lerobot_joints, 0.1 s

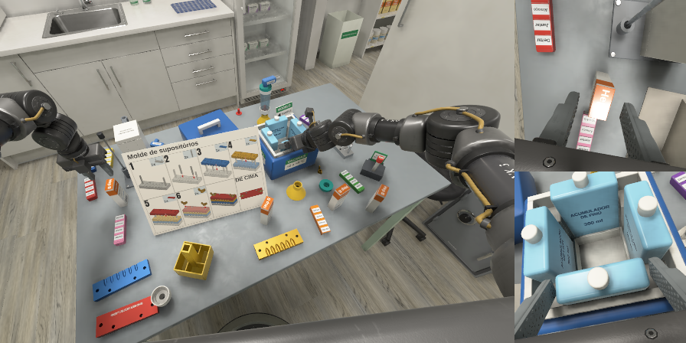R joints 75 29 -107 71 -21 -19 -76, 737 -211 146, 65 22 -73, 32 -95 0, 104. L joints 75 38 -82 46 -75 -9 -74, 638 459 162, 11 1 -99, 19 -98 1, 47. Torso joints 880. Base. Head -6 52. Camera 125 -8 769, 61 -6 -79, -10 -99 0
{"right_j1.pos": 74.9, "right_j2.pos": 29.0, "right_j3.pos": -107.4, "right_j4.pos": 70.6, "right_j5.pos": -21.0, "right_j6.pos": -19.4, "right_j7.pos": -75.6, "right_grip.pos": 94, "left_j1.pos": 75.1, "left_j2.pos": 37.6, "left_j3.pos": -82.4, "left_j4.pos": 45.5, "left_j5.pos": -74.5, "left_j6.pos": -8.7, "left_j7.pos": -73.6, "left_grip.pos": 43, "t1.pos": 879.9, "forward.pos": 0.0, "left.pos": 0.0, "turn_left.pos": 0.0, "pan.pos": -5.9, "tilt.pos": 52.0}

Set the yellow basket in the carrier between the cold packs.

{"right_j1.pos": 75.8, "right_j2.pos": 29.4, "right_j3.pos": -107.1, "right_j4.pos": 71.6, "right_j5.pos": -22.0, "right_j6.pos": -19.7, "right_j7.pos": -75.1, "right_grip.pos": 94, "left_j1.pos": 75.1, "left_j2.pos": 37.7, "left_j3.pos": -82.4, "left_j4.pos": 45.7, "left_j5.pos": -74.5, "left_j6.pos": -8.7, "left_j7.pos": -73.5, "left_grip.pos": 43, "t1.pos": 880.0, "forward.pos": 0.0, "left.pos": 0.0, "turn_left.pos": 0.0, "pan.pos": -5.8, "tilt.pos": 52.0}
